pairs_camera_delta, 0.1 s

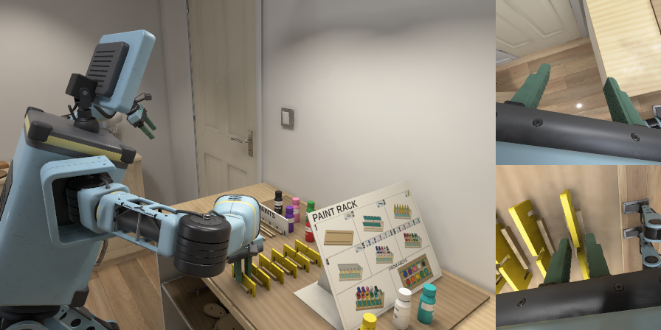R -13 321 988, 1 95 30, -84 18 -52, 20. L -418 -145 1497, 49 68 55, 13 56 -82, 70. Base. Camera 651, -1 -95 -30

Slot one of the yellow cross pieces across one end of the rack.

R: position x=+0 y=+0 z=+0 rotation rx=+0.0 ry=+0.1 rz=+0.0 grip=-20 | L: position x=+0 y=+0 z=+0 | base forward=+0 left=+0 turn_left=+0.0
